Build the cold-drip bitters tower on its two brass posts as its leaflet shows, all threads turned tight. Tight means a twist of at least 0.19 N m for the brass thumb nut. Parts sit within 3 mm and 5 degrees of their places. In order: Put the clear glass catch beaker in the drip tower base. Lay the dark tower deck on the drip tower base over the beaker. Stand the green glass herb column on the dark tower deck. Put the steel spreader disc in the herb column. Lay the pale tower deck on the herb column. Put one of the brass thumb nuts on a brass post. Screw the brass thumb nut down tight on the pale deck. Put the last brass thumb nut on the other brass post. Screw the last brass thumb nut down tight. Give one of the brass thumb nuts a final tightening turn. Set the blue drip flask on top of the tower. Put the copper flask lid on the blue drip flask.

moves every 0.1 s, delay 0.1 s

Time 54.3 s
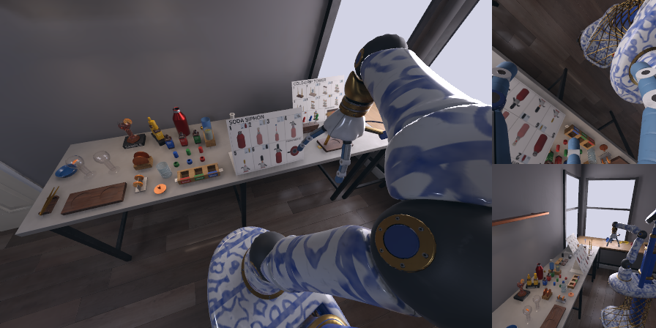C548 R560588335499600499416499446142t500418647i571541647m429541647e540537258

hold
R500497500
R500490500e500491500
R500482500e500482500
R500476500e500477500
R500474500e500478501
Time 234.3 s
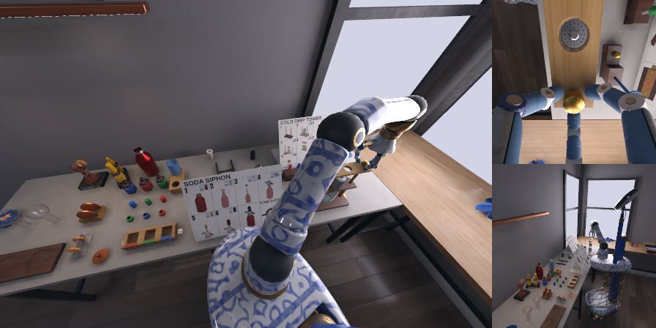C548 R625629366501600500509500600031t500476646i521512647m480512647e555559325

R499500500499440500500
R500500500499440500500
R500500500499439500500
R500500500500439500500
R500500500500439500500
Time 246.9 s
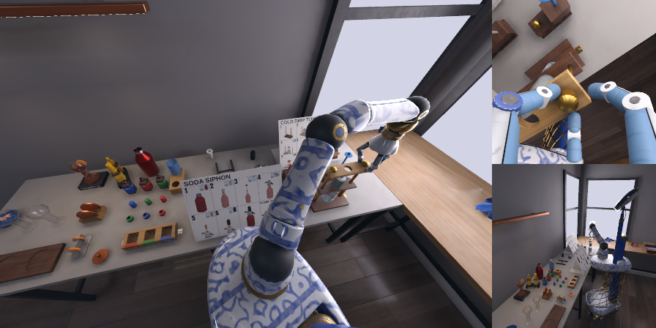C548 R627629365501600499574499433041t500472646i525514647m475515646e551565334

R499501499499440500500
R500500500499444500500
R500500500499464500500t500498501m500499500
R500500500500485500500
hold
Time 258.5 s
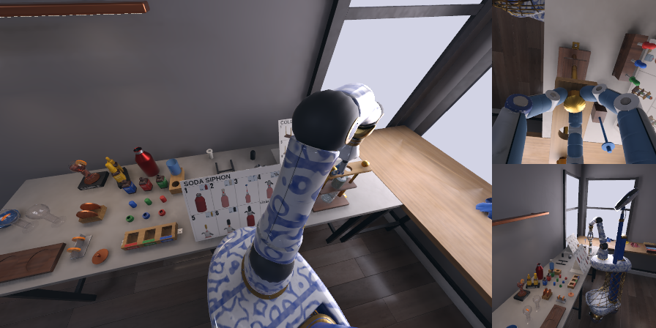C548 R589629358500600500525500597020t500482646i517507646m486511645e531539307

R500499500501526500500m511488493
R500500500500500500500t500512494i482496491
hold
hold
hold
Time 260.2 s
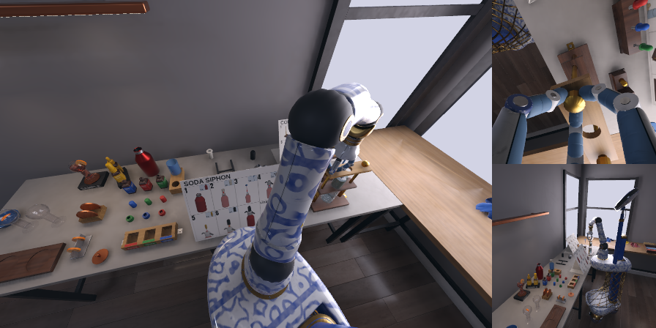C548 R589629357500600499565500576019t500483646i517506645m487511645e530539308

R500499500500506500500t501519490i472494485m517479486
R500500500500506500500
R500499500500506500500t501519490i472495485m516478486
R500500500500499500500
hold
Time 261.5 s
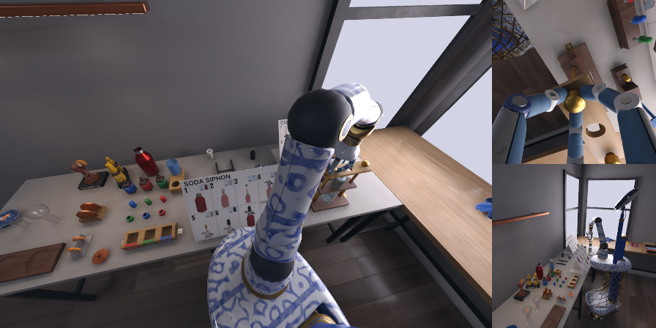C548 R589629358500600500571500570024t500480646i519507646m484512646e530539308

R500500500t500498500i501502500m498500500
Rt500495500i503504500m495502500
Rt500494500i505506500m494502500
Ri504504500m494501500
Rt500497500
Ri501501500
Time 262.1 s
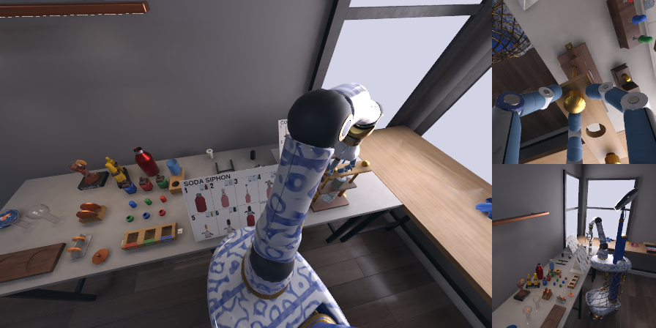C548 R588629357500600500571500570036t500474646i523512646m478513646e530539308

hold
hold
R500487500t500494500i505504500m495503500
R498474500500499500500t500488500i510506500m490506500
R490468502500494500500t500484500i513509500m486508500
R479471506501487501500t500483500i515509500m484509500
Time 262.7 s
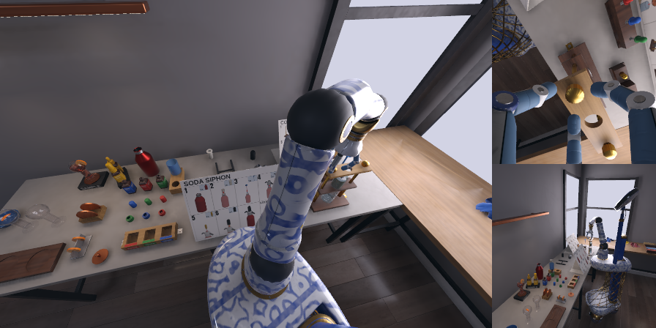C548 R587620358500600500569500572058t500462646i532518646m468518646e528538305

R462477511501476501500
R447483515502467501500
R439491516502464501500
R437496516502464501500
R436501516502466501500
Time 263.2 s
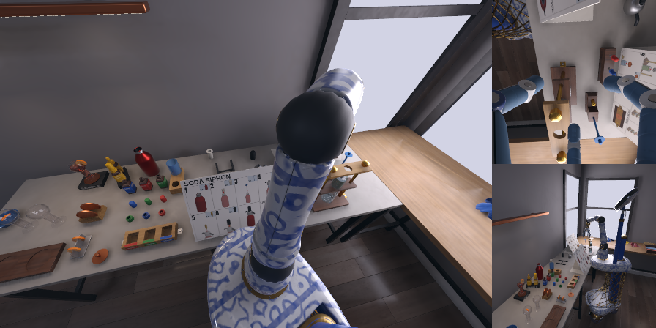C548 R561613365498600503521497598083t500451646i542524646m457525646e522534294

R436504516502468502500
R435506515502470502500
R436507515503472501500
R436508514503473501500
R436509514503474501500
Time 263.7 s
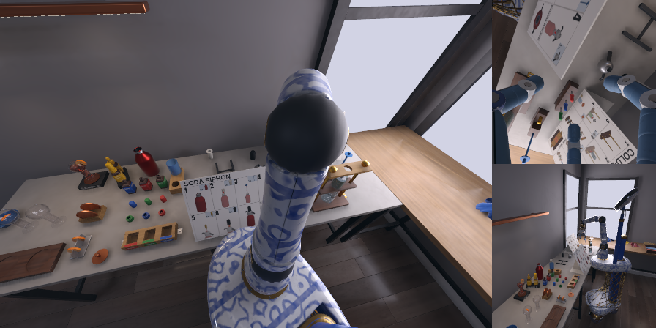C548 R531615372496600505473494596083t500450646i543525646m457525646e518533291

R437511514503475501500
R437511514503476501500
R436511513504476501500
R436512513504476501500
R436513514504475501500
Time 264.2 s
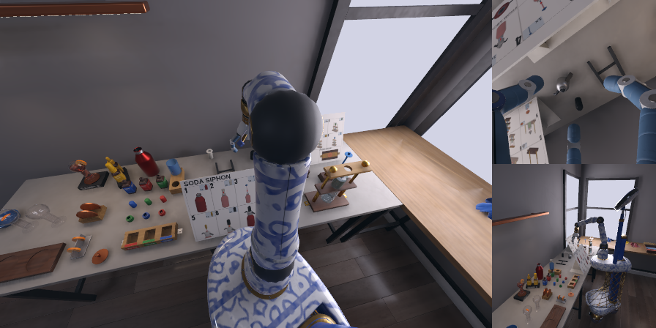C548 R498621378492599508434489574083t500450646i543525646m457525646e513534296

R436514514504475501500
R437515513504476500500
R438515513505476500500
R438516513505476499500
R437517513505476499500
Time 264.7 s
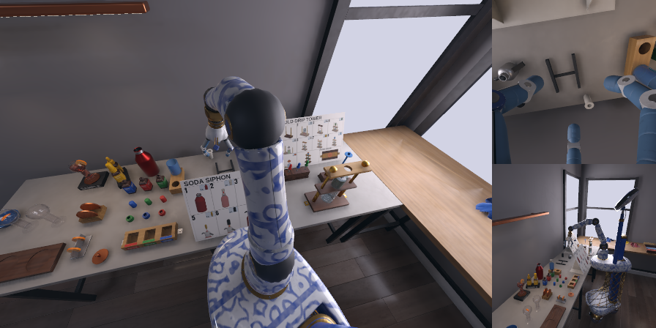C548 R461629385489599510407486533083t500450646i543525646m457525646e501540310

R438518512505476499500
R438519512505476498500
R439521512506476497500
R439523512506476497500
R439525511506476497500
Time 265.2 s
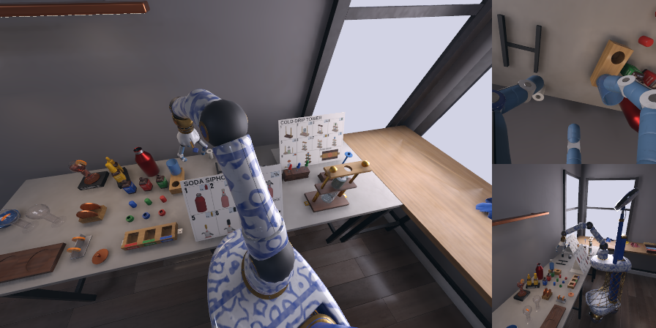C548 R429640391489598513401490489083t500450646i543525646m457525646e485553323

R442526512505477497500
R445528512505478497500
R452530511505481498500
R466529509504487499500
R481524507502494499500
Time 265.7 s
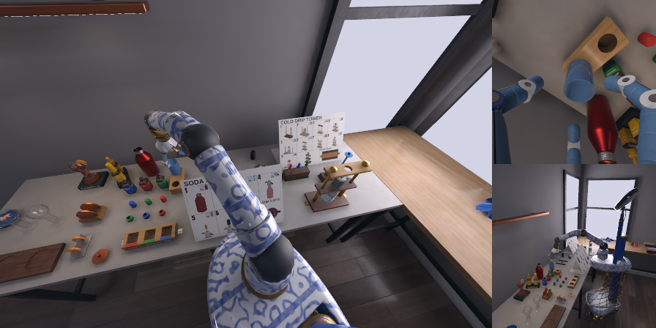C548 R403654396489598516411497455083t500450646i543525646m457525646e469574332

R494514505501498500500
R499505503
hold
hold
hold
hold
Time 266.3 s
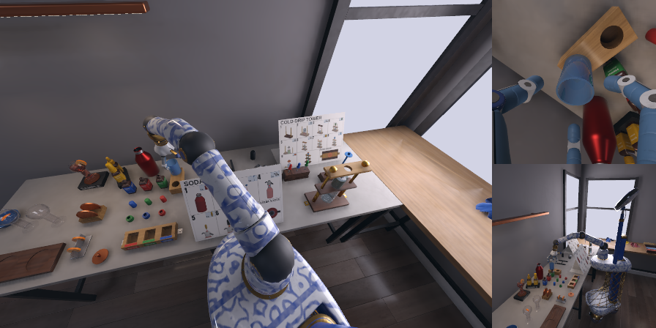C548 R401658397488598517412497453083t500450646i543525646m457525646e467578333

hold
R501500501
hold
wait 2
R498509500t500505500i496497500m504497500
R496518500
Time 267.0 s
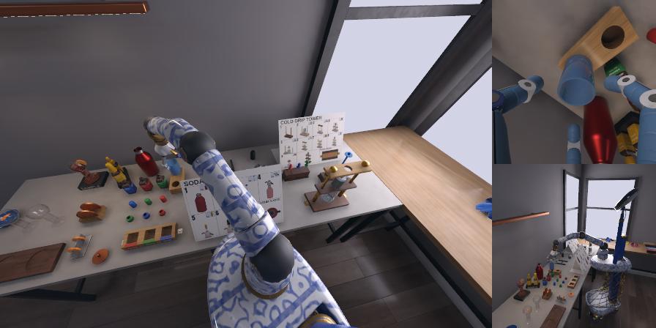C548 R401658397488598517412497453083t500451646i542524646m457525646e467578333

R495522502t500505500i495498500m505498500
R497521503t500505500i496498500m504498500
R498516503t500505500i496498500m504498500
R499511501t500505500i496498500m504498500
R499506500t500505500i496498500m504498500
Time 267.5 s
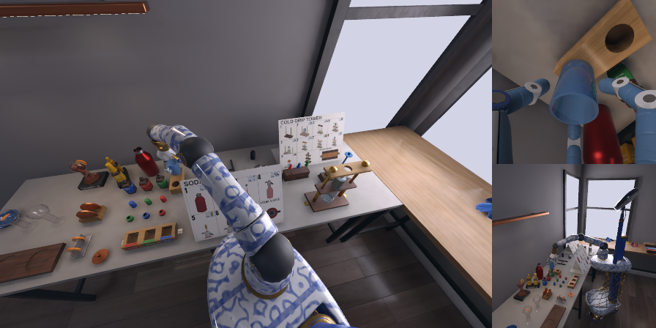C548 R399668398488598517412497453066t500460646i536521646m464521646e465585335

R500502500t500505500i496498500m504498500
Rt500505500i496498500m504498500
Rt500505500i496498500m504498500
Rt500505500i496498500m504498500
Rt500501500i499499500m501499500
Rt500504499i495497499m505496499
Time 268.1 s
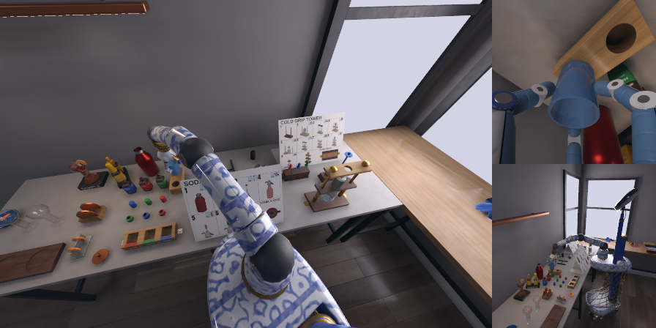C548 R399669398488598517412497453055t500466647i531518647m468519647e464585335

Rt500507497i491494497m510494497
R500499500t500509497i489493496m512493496
R500493500
R500485500i490494497m510494497
R500478500
R501475500
R504472500
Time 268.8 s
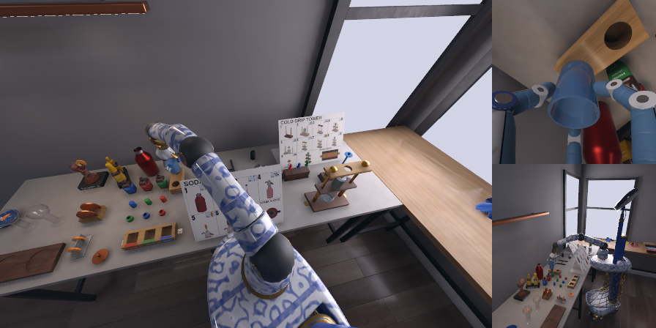C548 R399664398488598517412497453053t500467646i530517646m469518646e465583334

R510470499500501500500
R525465497500502500500
R541463495499504499500
R552465494499505499500
R558468494499505499500
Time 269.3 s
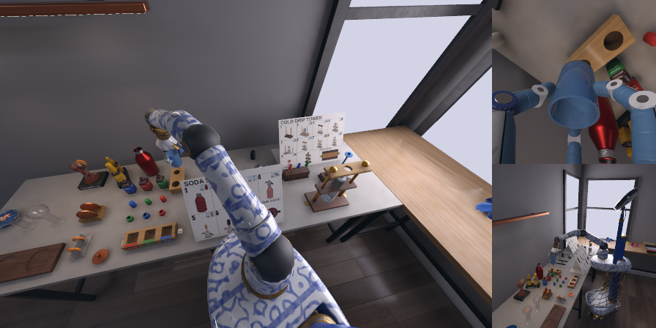C548 R412646397489598517410497457053t500467646i530517646m469518646e477564329

R561471493498505498500
R562472493498506498500
R563474493499506498500
R563476492499506499500
R564478491499506499500
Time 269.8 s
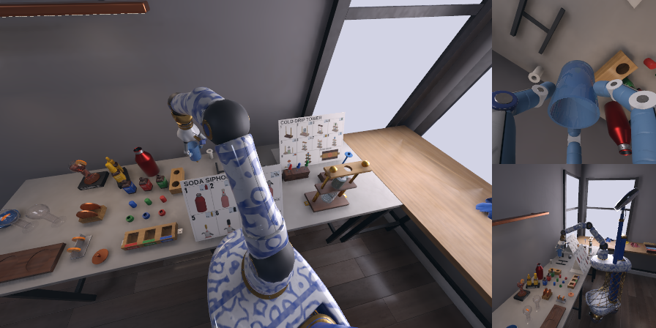C548 R443632394492598517406498466053t500467646i530517646m469518646e495546318

R565479491499505499500
R565479490499505499500
R565480490499505499500
R564481490500505499500
R564482489500505499500i489495497m509493497
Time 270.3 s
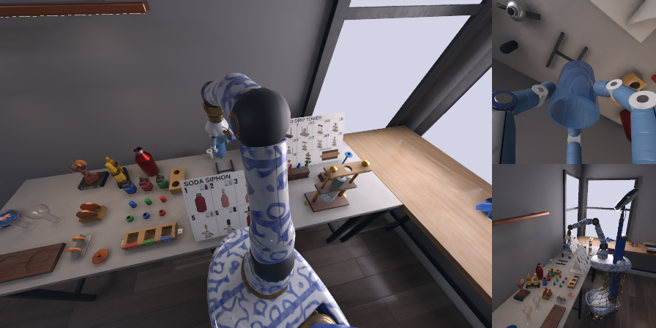C548 R472622389494598517403498474053t500467646i530517646m469518646e507538307

R565482488500505499500
R565482489500505500500
R565483489500505500500
R565483488500505499500
R564484488500505499500
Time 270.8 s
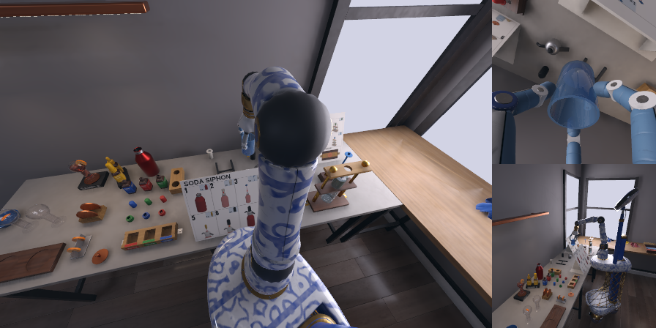C548 R509612383495598519401498483053t500467646i530518646m469518646e516533291

R565484488501505500500
R565484488501505500500
R565484488500505500500
R564485488500505500500i490494497m511494497
R564486488500505499500
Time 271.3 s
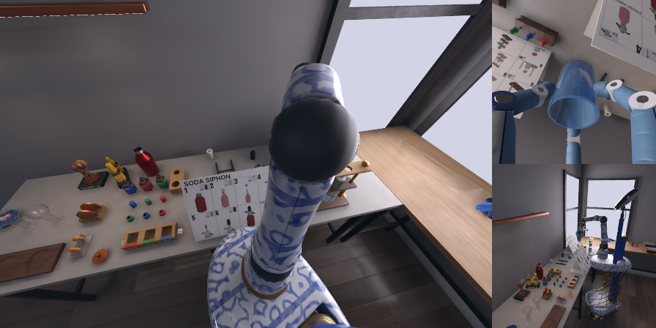C548 R542604377495598520400497492053t500467646i530518646m469518646e520532288

R565486487501506499500
R565487486501506500500
R565487486500507500500
R563488486500508500500
R563491485500510500500
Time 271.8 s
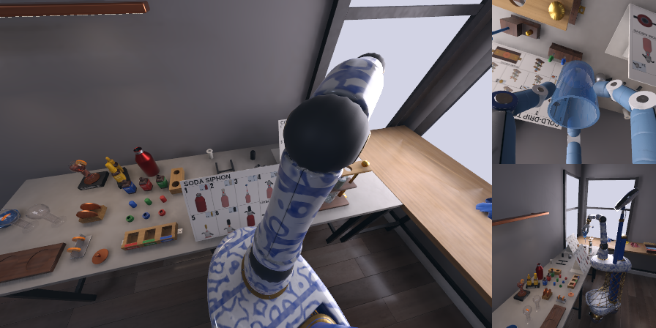C548 R576597370497598522400496503053t500467646i530518646m469518646e527534295

R563495484500512500500
R557503483499515499500
R548512483499517499500
R530520488499513499500
R515522494500507499500
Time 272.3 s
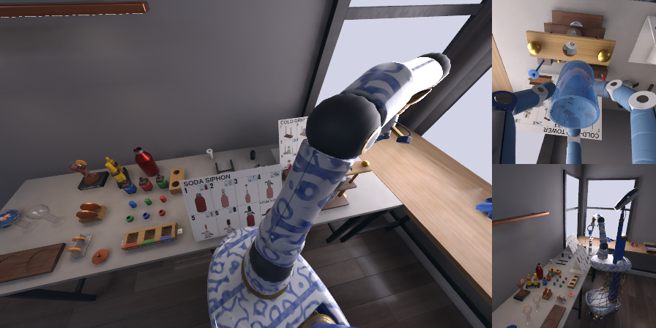C548 R605599362502598521404496527053t500467646i530518646m469518646e538539303

R505514498
R501505499
hold
hold
hold
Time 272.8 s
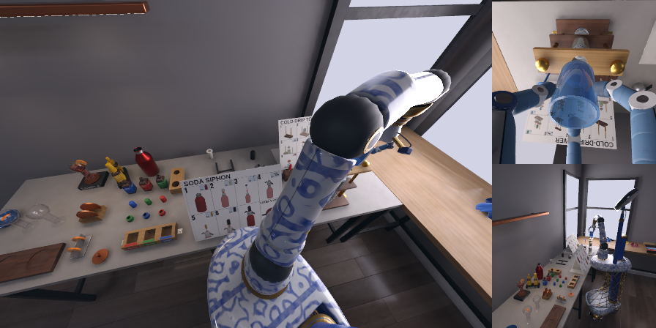C548 R607604361503598521405497530053t500467646i530518646m469518646e538539303

hold
hold
R499499500
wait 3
R500506500499500501500
R500513500498500501500
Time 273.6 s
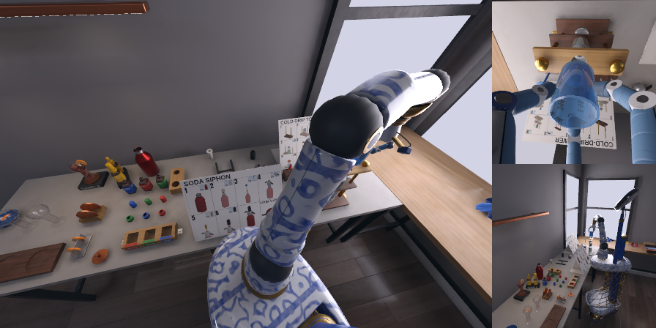C548 R607604361503598521405497530053t500467646i530518646m469518646e538539303

R500516501
R500515500499500500500
R500514500
R500513500
R500511500
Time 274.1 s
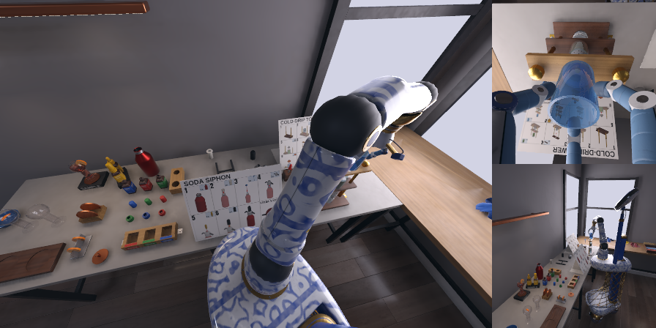C548 R607613361502598519405497530053t500467646i530518646m469518646e539540305

R500508500
hold
R500501500
hold
hold
R500500500t500506498i493495498m508496498
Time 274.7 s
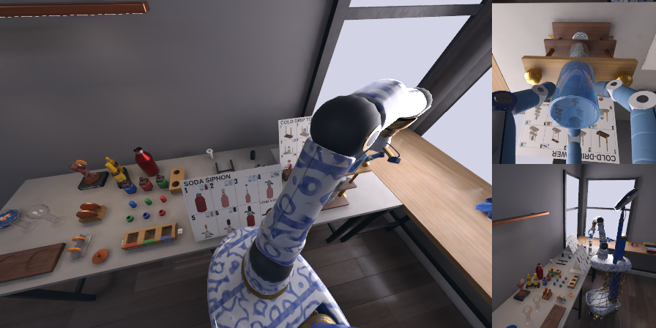C548 R607615361503598519405497530053t500467646i530518646m469518646e539540305

Rt500502500i497498500m503499500
Rt500499500i501500500m499500500
Rt500499500i501501500m499500500
Rt500498500i501501500m498501500
Rt500498500i502501500m498501500
Rt500494500i505503500m495503500
Rt500493500
Rm497501500
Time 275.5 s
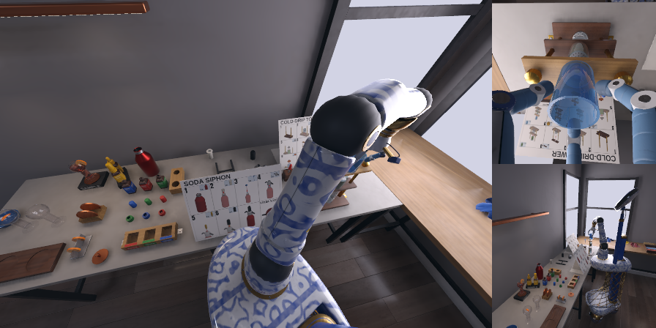C548 R607615361503598519405497530061t500462646i533519646m466520646e539540305

Ri502501500
R500498500
R500488499
R499477497
R499472496
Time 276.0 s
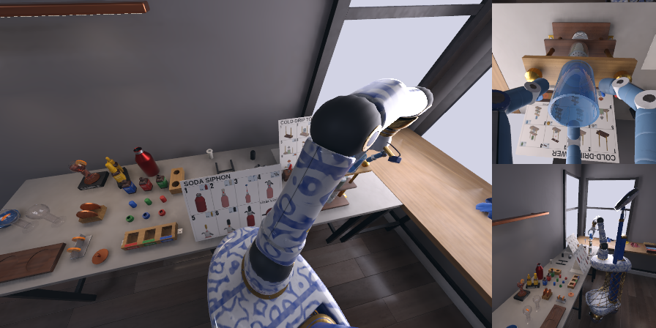C548 R607613361503598519405497530069t500457646i537521646m463521646e539540305

R499474497
R500485499
R500494500
hold
hold
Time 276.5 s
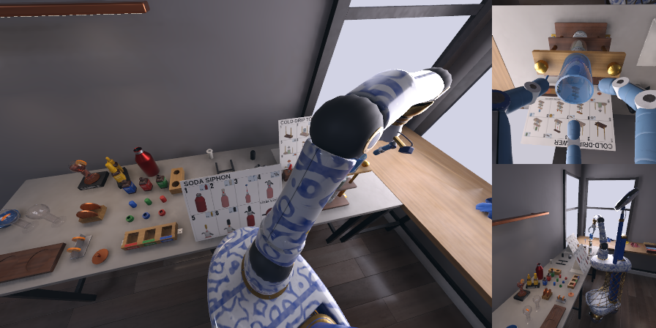C548 R607603360503598519405497530069t500457646i537521646m463521646e538539303

hold
Re497501505
Re495502509
Re494502511
Re494503511
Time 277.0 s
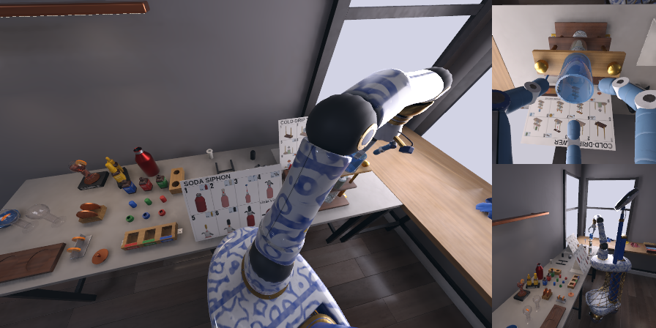C548 R607603360503598519405497530069t500457646i537521646m463521646e537539305

R497494499500499500500t500506500i495497500m505497500
R492485498500497500500t500511500i490494500m510495500
R480483493500492500500t500512500i490494500m510495500
R465490489499486500500t500501500i499499500m501500500
R450500486499485500500t500504499i495497499m505497499
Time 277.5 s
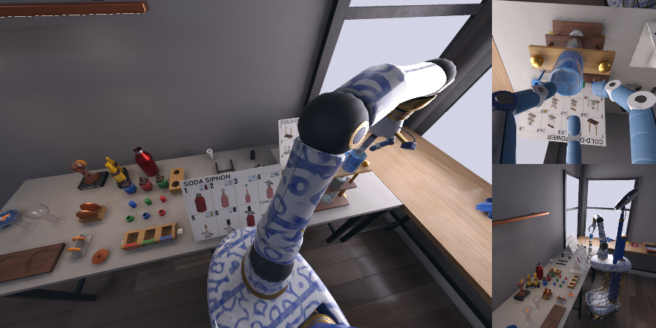C548 R599598358501598519402497519049t500468646i528516646m471517646e531536301

R442508484499488501500t500503500i498499500m502499500
R437513482499491501500i496498500m504498500
R437515482499493501500t500499500i500500501m500500501
R436515483499494501500t500503499i495497499m505497499
R438515484499495501500t500502500i498499500m502499500
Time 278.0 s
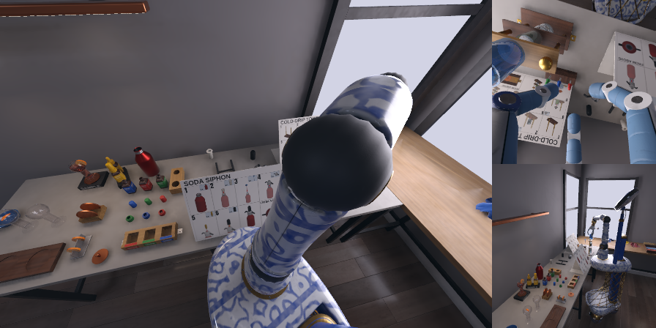C548 R571604350498598518400497504044t500470646i526515647m474515646e522532278

R437516484499495501500t500502500i497498499m502498499
R437516483499496501500t500505499i494496498m506496498
R437516483499496502500t500501500i499499500m501499500
R437516484499496502500t500499501i502502501m498501501
R437516484499497502500
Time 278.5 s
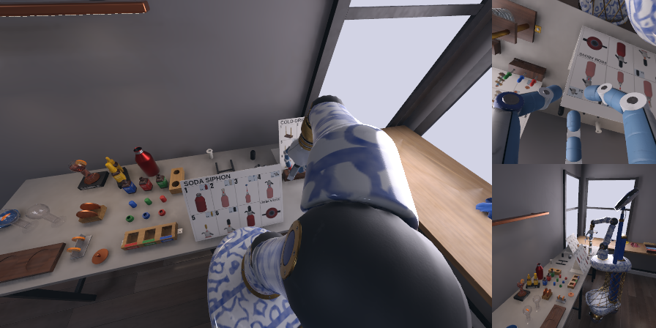C548 R538612341496598517400497496033t500474646i521512645m479512645e519534255

R436517484499497502500
R436517483499497502500
R435517484499497502500i501500500
R435517484499497502500
R436517484498497502500
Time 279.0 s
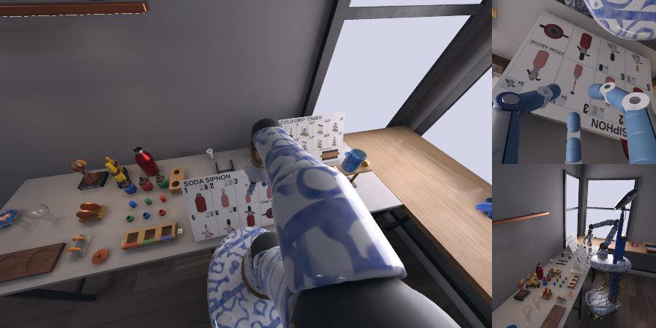C548 R502622331495599516401496490039t500472647i524514646m476514646e520538244

R436516484498497502500
R435517483499497503500
R436517483499497503500
R436518483499496503500
R434518484499496503500
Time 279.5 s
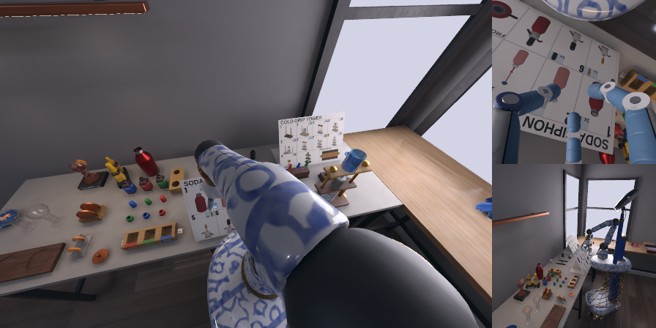C548 R470631322493599514401495484040t500472647i524514646m476514646e518534254

R434518484499496503500
R435518484498496503500
R435519484498496504500
R434519483498496504500
R434519482498496504500
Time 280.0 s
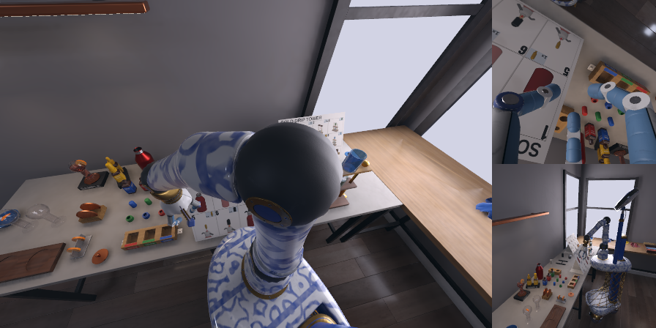C548 R441640314490599512403493478040t500472647i524514646m476514646e510532275

R434519483498496504500
R435520484499496503500
R436521484499496503500
R436521484499496504500
R437522484499495504500
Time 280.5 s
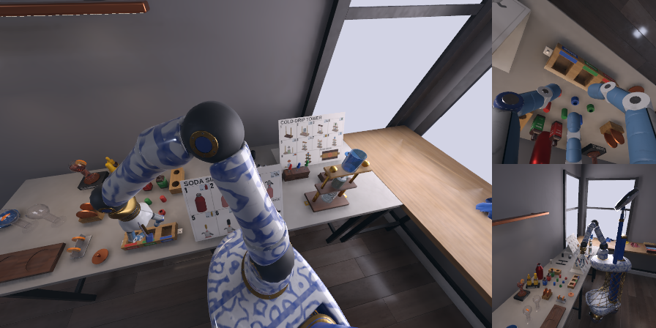C548 R405651304486599509405489470040t500472647i524514646m476514646e482544305

R438523485500495504500
R438524485500495504500
R438524485499494504500
R438525486499494504500e455545501
R439527487500495504500e457548496
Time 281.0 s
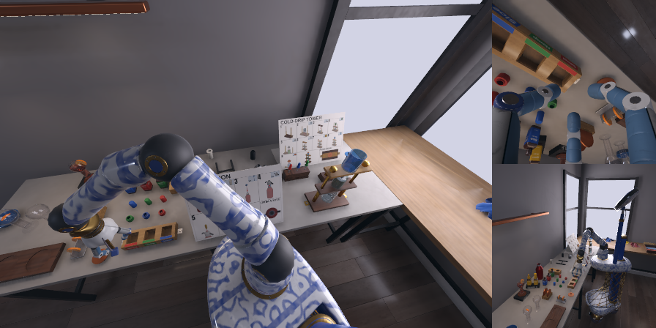C548 R377661297481598507409485461040t500472647i524514646m476514646e462560307

R441529488500495505500
R444530488500495505500
R456529493500497504500
R471527497500498502500
R485520500
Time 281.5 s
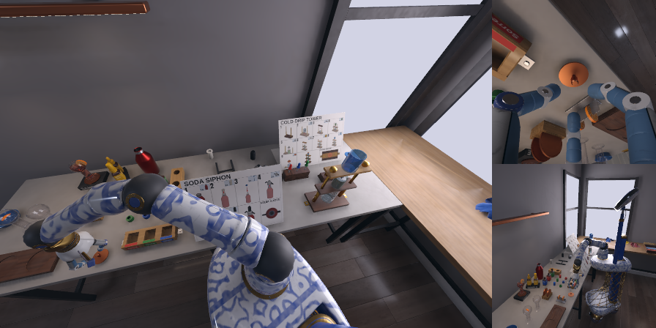C548 R350676290476597505414481453040t500472647i524514646m476514646e442585302

hold
hold
R500500502
Rt500501500
R500506502t500505500i496498500m504498500
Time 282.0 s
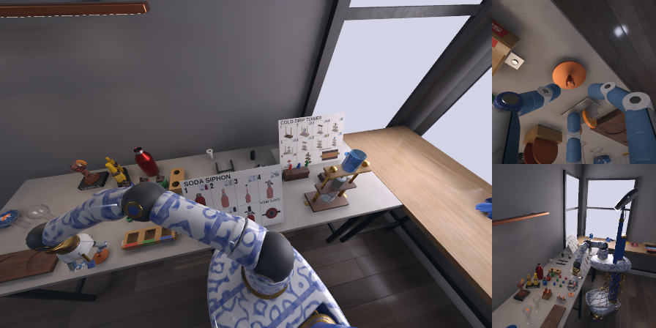C548 R348679290475597504414480453040t500473647i524514646m476514646e439591300

R502515503500500501500
R501521503t500505500i496498500m504498500
R499522503t500505500i496498500m504498500
R497518501t500505500i496498500m504498500
R497513501t500505500i496498500m504498500
